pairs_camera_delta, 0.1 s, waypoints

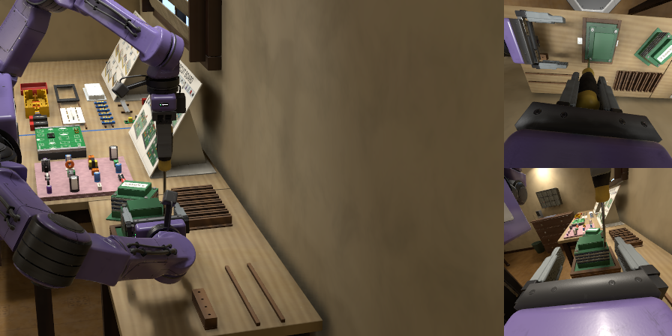R -206 93 1664, -27 -34 90, 96 -9 26, 94. L -184 -42 1698, -2 94 35, -15 -35 92, 33. Base. Camera 1591, 2 -94 -35

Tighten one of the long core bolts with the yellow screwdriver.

R: position x=+1 y=+0 z=+1 rotation rx=-0.5 ry=+0.0 rz=-0.2 | L: position x=-3 y=+6 z=+2 rotation rx=-1.3 ry=+47.6 rz=+17.8 grip=-33 | base forward=+0 left=+0 turn_left=+0.0
